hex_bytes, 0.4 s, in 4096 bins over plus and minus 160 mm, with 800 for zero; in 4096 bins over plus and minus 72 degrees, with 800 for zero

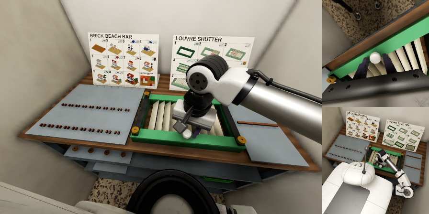R 94 339 206, 0 100 0, -91 0 41, 41. Base. Camera 1240, 0 72 70, 100 0 0

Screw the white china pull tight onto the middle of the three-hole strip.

73983D4B18008008005C8800800800
